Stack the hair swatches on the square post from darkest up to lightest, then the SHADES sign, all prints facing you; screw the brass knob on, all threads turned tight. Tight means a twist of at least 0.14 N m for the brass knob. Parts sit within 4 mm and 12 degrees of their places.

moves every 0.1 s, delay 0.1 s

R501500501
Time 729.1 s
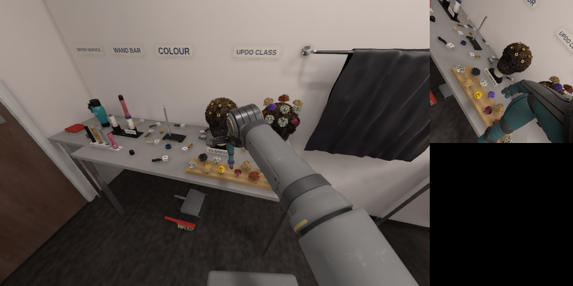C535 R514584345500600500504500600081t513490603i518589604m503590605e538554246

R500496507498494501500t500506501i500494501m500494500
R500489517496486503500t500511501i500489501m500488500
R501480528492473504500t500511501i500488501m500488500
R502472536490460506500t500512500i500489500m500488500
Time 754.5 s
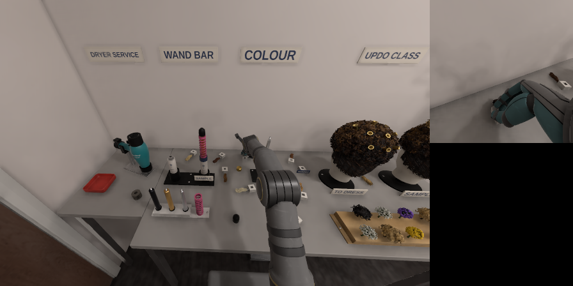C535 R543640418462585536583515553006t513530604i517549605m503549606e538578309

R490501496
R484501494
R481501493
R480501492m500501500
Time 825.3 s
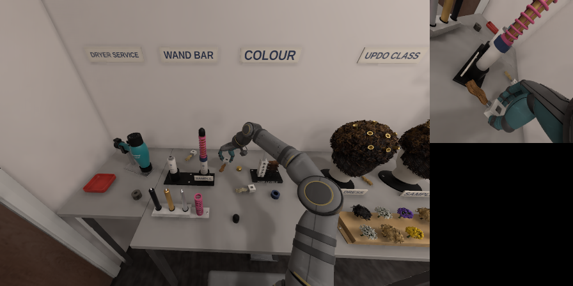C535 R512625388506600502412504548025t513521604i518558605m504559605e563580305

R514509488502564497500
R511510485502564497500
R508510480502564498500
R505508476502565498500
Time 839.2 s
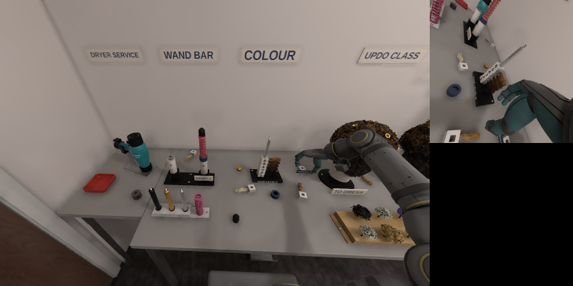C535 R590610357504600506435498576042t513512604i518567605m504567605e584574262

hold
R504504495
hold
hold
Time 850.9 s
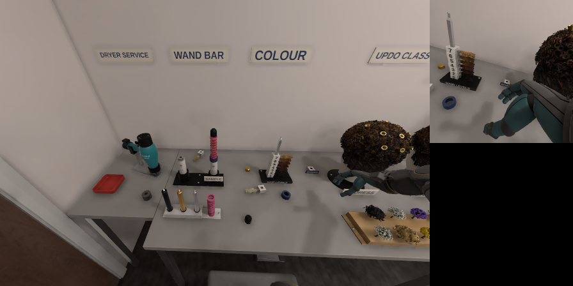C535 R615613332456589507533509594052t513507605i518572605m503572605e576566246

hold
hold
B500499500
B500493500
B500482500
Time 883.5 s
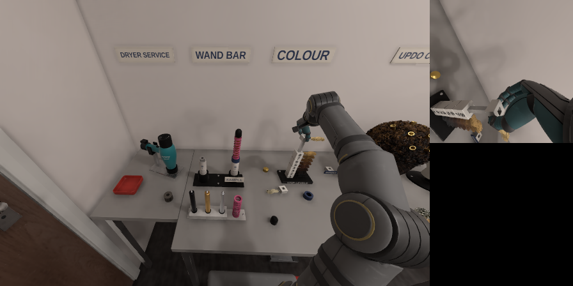C535 R595581379540592499503500600025t513520604i518558605m503558605e562558279

R500539500
R500534500t501510498i500494498m500497499
R500523500t500503500i500498500m500499500
Rt500499500i500501500m500501500
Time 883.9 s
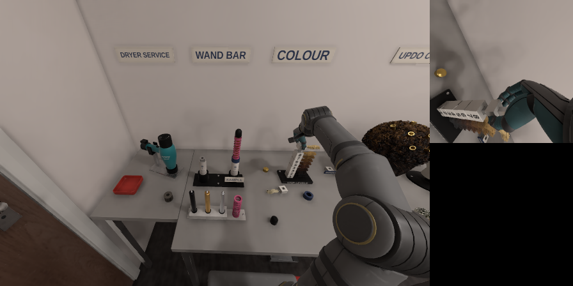C535 R594592379540592499503500600025t513520604i518558605m503558605e561557277

R500506500t500499500i500501500m500501500
Rt500498500i500502500m500502500
Rt500498500i500503500m500503500
Rt500494500i500506500m500506500
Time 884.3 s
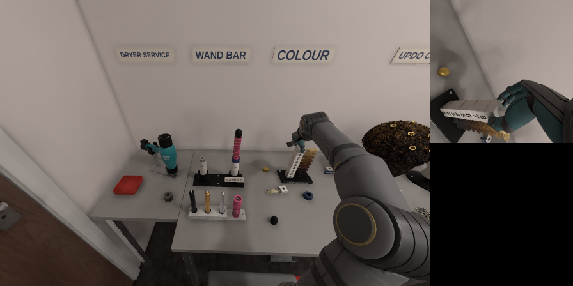C535 R594596379540592499503500600029t512518605i518560605m503560606e561556276

Rt500495500i500506500m500506500
hold
Rt500501500i500499500m500499500
R495496501t500497500i500503500m500502500
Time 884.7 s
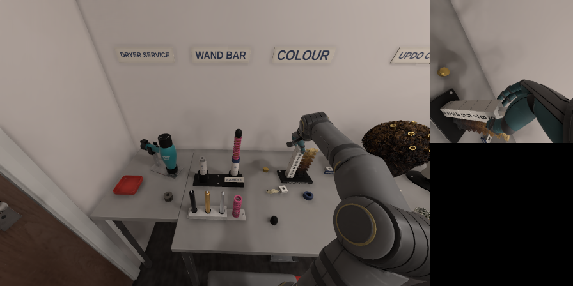C535 R594596379540592499503500600039t512513605i518565606m503565606e561556276

R488489501
R476480502500502500500
R465472502500506501500
R459474502500519504500
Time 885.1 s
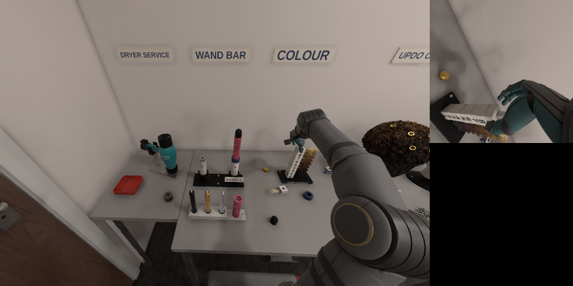C535 R590593379540592498504500600045t512511605i518568606m503568606e559556277

R459482500500536508500
R464496495502551511500
R470507489505561513500e490508525
R477516482508565512500e491506519
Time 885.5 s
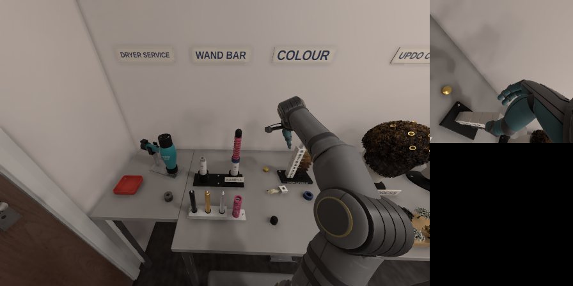C535 R578588378530594486538502592045t512510605i518568606m503568606e555556281

R482522477511566511500e492504514
R489525475513567508500
R493528474514567507500
R499531475515567504500
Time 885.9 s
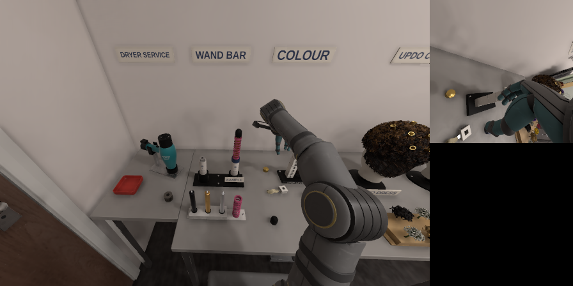C535 R572594371507598484588501548045t512510605i518568606m503568606e553558286

R502532475516566502500
R505533476516566499500
R507534477515566496500
R508536478514567494500e506510516
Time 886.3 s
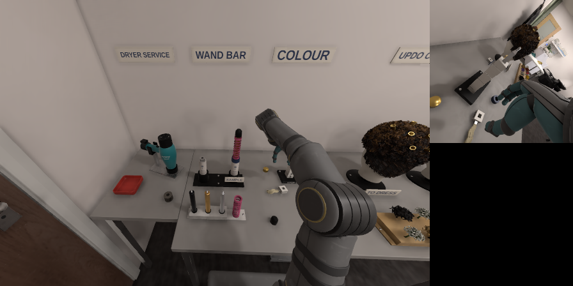C535 R572604364499600499598501481045t512510605i518568606m503568606e551559288

R509539479513567491500e508513519
R510545482511562490500
R511553486508555490500
R511554491505541492500
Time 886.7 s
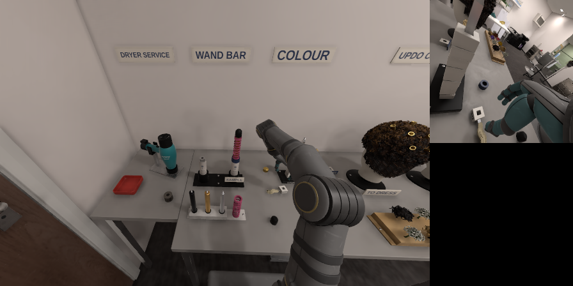C535 R575616359510599510565501424045t512510605i518568606m503568606e553562294

R510549496e503515519
R507536499501512497500
R504522501
R502511501
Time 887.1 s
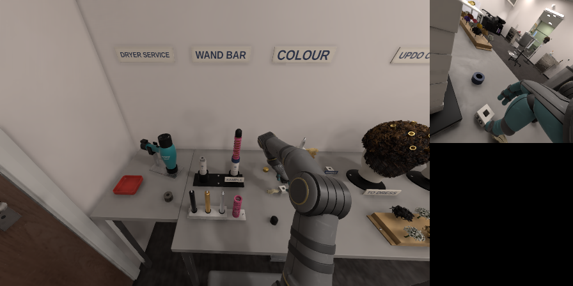C535 R578630357519598508542500409045t512510605i518568606m503568606e555567300

R501505501
hold
hold
hold
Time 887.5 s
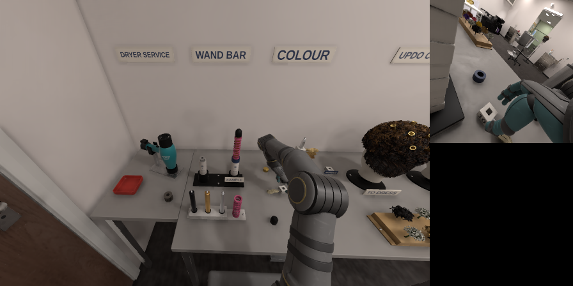C535 R578632357519598509541500409045t512510605i518568606m503568606e555567301

hold
R502505500
R503511500
R504516501
R504518501t500504500i500497500m500496500
R503515501t500509500i500492500m500491500
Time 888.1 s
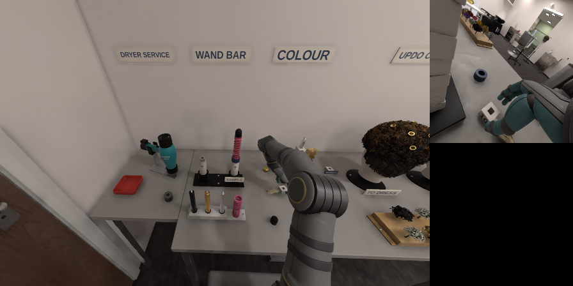C535 R579635357519598509541500409045t512510605i518568606m503568606e555568301

R502511501t500513500i500488500m500487500
Rt500512500i500488500m500492500
Rt500504500i500494500m500494500
Rt501502499i499497499m500498499
